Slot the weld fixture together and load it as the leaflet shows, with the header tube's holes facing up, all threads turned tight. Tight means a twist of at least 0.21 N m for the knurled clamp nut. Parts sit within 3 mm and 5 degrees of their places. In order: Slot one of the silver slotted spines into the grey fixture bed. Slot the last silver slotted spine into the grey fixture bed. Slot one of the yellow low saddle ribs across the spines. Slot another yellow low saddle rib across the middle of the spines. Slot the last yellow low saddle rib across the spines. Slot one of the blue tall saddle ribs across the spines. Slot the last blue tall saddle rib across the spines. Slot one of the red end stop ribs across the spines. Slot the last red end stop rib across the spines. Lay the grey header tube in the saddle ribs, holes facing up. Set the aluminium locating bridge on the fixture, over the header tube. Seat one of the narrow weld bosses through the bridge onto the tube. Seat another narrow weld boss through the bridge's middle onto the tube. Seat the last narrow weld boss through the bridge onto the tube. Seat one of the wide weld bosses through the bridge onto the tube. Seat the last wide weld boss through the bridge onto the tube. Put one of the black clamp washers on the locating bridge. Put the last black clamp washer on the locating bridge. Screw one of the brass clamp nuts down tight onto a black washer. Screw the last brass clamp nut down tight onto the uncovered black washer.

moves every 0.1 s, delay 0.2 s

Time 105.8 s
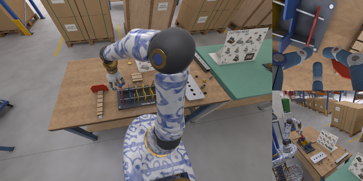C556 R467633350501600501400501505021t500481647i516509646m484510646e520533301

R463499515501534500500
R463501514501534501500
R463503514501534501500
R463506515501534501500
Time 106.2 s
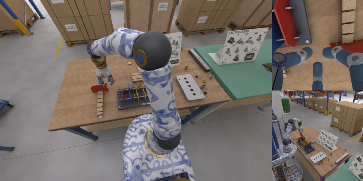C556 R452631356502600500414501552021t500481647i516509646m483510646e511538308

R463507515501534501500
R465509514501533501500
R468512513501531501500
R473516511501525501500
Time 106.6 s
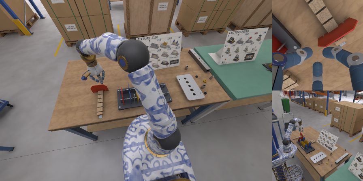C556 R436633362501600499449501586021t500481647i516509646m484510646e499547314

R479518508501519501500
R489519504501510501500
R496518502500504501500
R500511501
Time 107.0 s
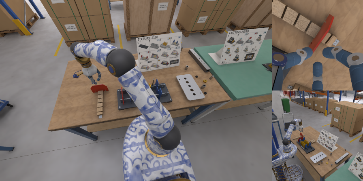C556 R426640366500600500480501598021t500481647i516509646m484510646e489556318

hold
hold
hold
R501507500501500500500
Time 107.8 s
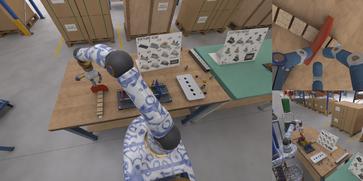C556 R426648366500600500482500598021t500481647i516509646m484510646e487559319

R500515500
R501508499
hold
R500499500
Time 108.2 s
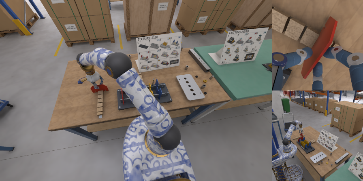C556 R426656366500600500482500598021t500481647i516509646m484510646e486562321

hold
Rt500504500i498499500m502499500
Rt500506500i496498500m504498500
Rm504498500
Rt500506500i496498500m504498500
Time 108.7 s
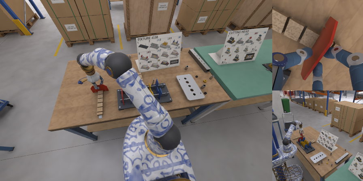C556 R426656366500600500482500598020t500482647i516509646m484509646e486562321

Rt500506500i496498500m504497500
Rt500506500i496498500m504497500
Rt500500499i500499500m505497500
Rm505496500
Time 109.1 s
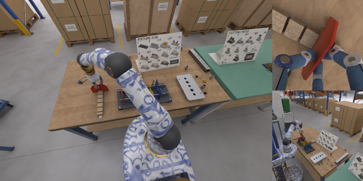C556 R426656366500600500482500598009t500489647i511507647m488507647e486562321

Rm506496499
Rt500503499i498499499m503498498
Rt500513494i486492492m514491490
Rt500523487i475485481m524485479
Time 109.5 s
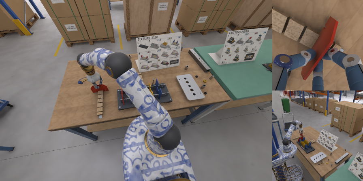C556 R426656366500600500482500598007t500488647i511506647m492505648e486562321

R500498500t500528481i471482474m529481471
R500490500i472483475m529481473
R500479500
R501466500m528482474
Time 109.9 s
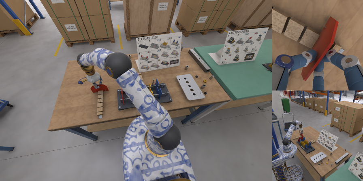C556 R426656366500600500482500598000t500491646i506505644m496505645e486562321

R504456500500498499500t500526482
R511450499500496499500m528481473
R520450499500493500500
R530453499500490500500
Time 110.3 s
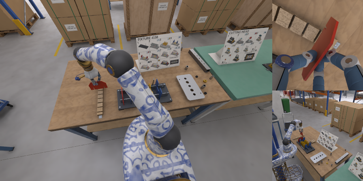C556 R426643366500600500481500598000t500491646i506505644m496505645e488558318

R538458499500487500500
R545466498499485499500
R549472498499483499500
R552478498499482499500
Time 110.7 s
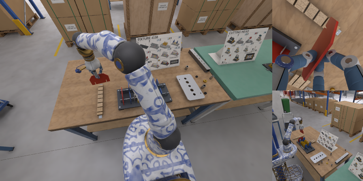C556 R437624366500600501467499595000t500491646i506505644m496505645e499547313

R554482497499481500500
R555485497499481499500
R556488498499481499500
R556491498499480499500
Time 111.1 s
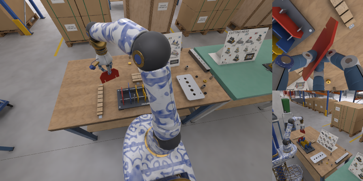C556 R458615365499600501445499583000t500491646i506505644m496505645e513537306

R557494498500480499500
R557495497500480499500
R557497497499480499500
R557498498499480499500
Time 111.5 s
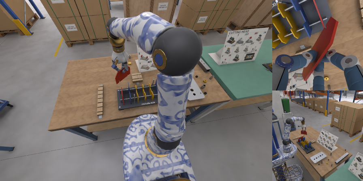C556 R481611365500600501424499565000t500491646i506505644m496505645e523531297

R557499498499481499500
R557500497499481499500
R557502497500480500500
R557504498500480500500
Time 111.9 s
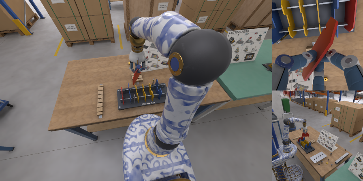C556 R505611364500600501409500541000t500491646i506505644m496505645e530528289

R556506498500481499500
R554510498499481499500
R553514497500481499500
R549520497500483499500
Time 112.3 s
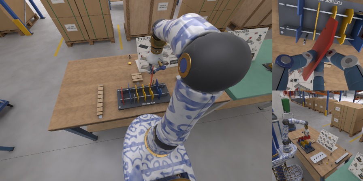C556 R528613363499600501401499513000t500491646i506505644m496505645e533528285

R543525498500485499500
R532530499500489499500
R520532499500493499500
R510528499
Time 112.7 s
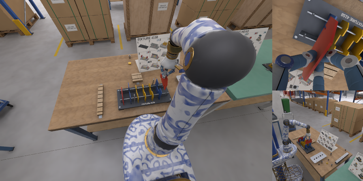C556 R549621363500600500401500488000t500491646i506505644m496505645e536528289

R503522500500499499500
R500511500
R499503500
hold
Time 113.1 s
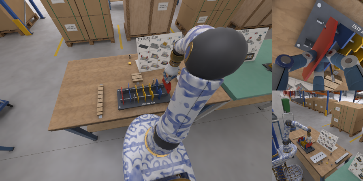C556 R555633363500600500402500482000t500491646i506505644m496505645e539530294

hold
R500500500
R501502500501501500500
R502504500
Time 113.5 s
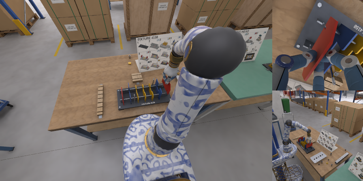C556 R555635363501600500402501482000t500491646i506505644m496505645e539530295

R502504500500501500500
R501504500500501500500
R500504500
R500504500
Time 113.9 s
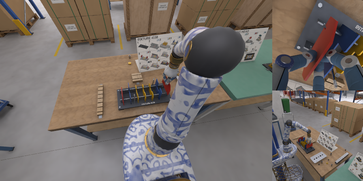C556 R555637363501600501401501483000t500491646i506505644m496505645e539530296

R500504500
R500504500
R500505500
R500505500
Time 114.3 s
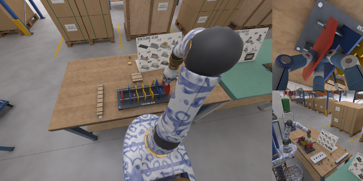C556 R555639363501600501401501484000t500491646i506505644m496505645e539531297

R500505500
R500504499
R500504500
R500505500
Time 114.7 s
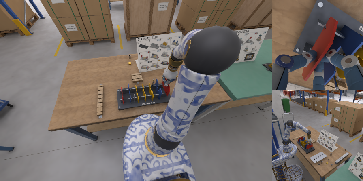C556 R555641363501600501401501484000t500491646i506505644m496505645e540531298

R500505500
R500504499
R500504500
R500505500
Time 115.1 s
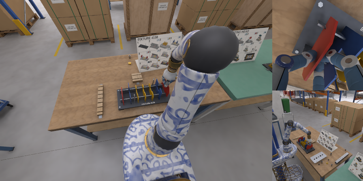C556 R555644363501600501401501484000t500491646i506505644m496505645e540532300

R500505500
R500504500
R500504500
R499505500
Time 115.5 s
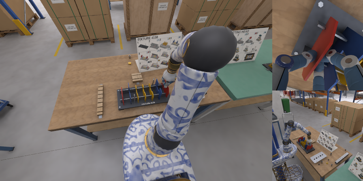C556 R555646363501600501401501484000t500491646i506505644m496505645e540532301

R499505499
R500505499
R500504500
R500504500
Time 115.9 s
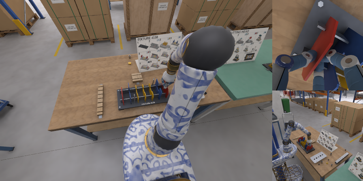C556 R555649363501600501401501484000t500491646i506505644m496505645e540533303

R500505500
R500505500
R500503500
R500499500
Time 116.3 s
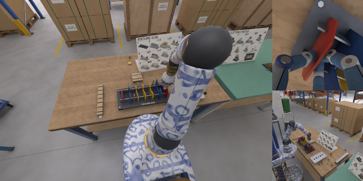C556 R555651363501600501401501484000t500491646i506505644m496505645e541534304

hold
hold
hold
hold
hold
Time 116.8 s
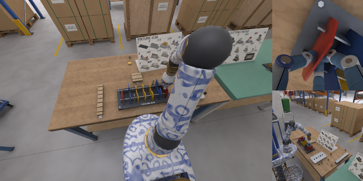C556 R555651363501600501401501484000t500491646i506505644m496505645e541534304

Rt500516491i482489487m518488486
Rt500503498i497498498m504498498
R500498500t500499500i501500500m499500500
R500498500t500499500i501501500m499501500
R500497500t500499499i501501499m499501499
R500495500t500499499i501501499m498501499
R500491500t500493499i507503500m492503500
R500487500t500487500i513506502m486506501
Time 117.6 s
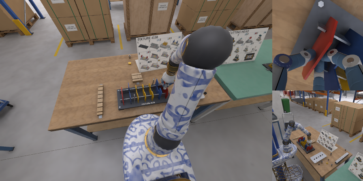C556 R555650363501600501401501484005t500488647i508507645m494507646e541533304

R500481500t500483500i517508502m483508501
R500477499t500483501i518509502m482509501
R500478500t500483501i518510501m483509501
R500481500t500487500m487507500
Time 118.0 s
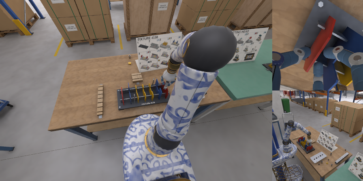C556 R555645363501600501401501484030t500475646i520512646m482512646e540532300

R500489500m492504500
R500496500
R500500501500501500500
hold
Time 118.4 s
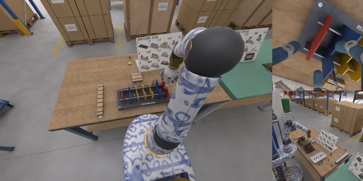C556 R555637363501600501401501484067t500458647i536521647m465521647e539530296

hold
hold
B500496500
B500490500
B500482500
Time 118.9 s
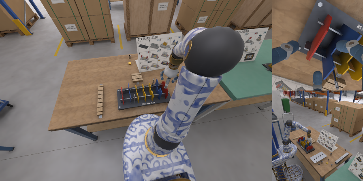C556 R555637363501600501401501484070t500457646i537522647m464521647e539530296

B500475500
B500468499
B501461499
B501455499
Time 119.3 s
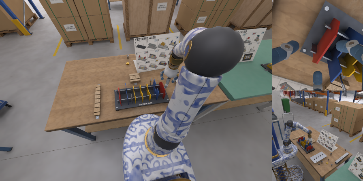C556 R555637363501600501401501484070t500457646i537522647m464521647e539530296

B500451500
B500447500
B500444499
B501442499
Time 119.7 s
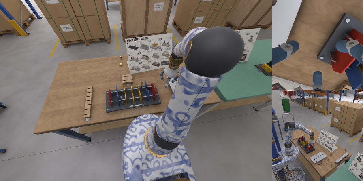C556 R555638363501600501401501484070t500457646i537522647m464521647e539530296

B501441499
B501441499
B500442499
B500444500
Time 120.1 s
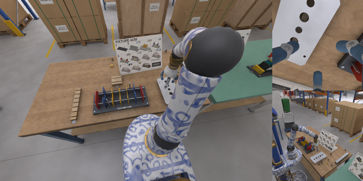C556 R555637363501600501401501484070t500457646i537522647m464521647e539530296

B500447500
B500451499
B500456499
B501462500
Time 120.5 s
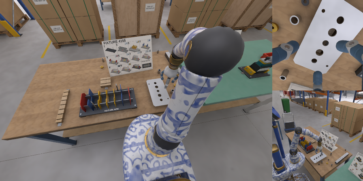C556 R555637363501600501401501484070t500457646i537522647m464521647e539530296

B501469500
B500476500
B500483499
B500491500
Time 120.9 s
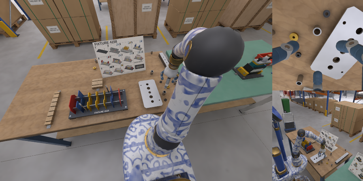C556 R555638363501600501401501484070t500457646i537522647m464521647e539530296

R499500500
hold
hold
hold
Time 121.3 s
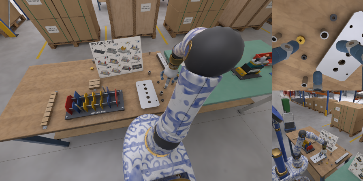C556 R555638363501600501401501484070t500457646i537522647m463521647e539530296

hold
hold
R501501509
R503502519501500500500
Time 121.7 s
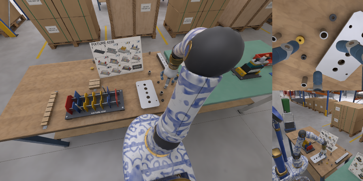C556 R555637363501600501401501484070t500457646i537522647m464521647e539530296

R504503530503499499500
R505503538504499499500
R506504545506499499500
R508505550507498498500
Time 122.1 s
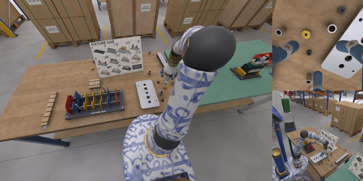C556 R556638372501600503401502484070t500457646i537522647m463521647e540532302

R508505552508498498500
R507505553509498497500
R508505553509498497500
R508504553509498497500
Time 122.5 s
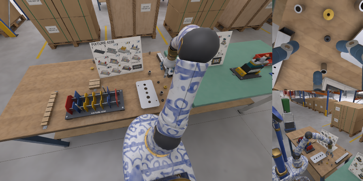C556 R559640393503599512402505482070t500457646i537522647m463521647e542539314

R508505553509499498500
R507506553508499498500
R507508553506499498500
R507509553505499499500
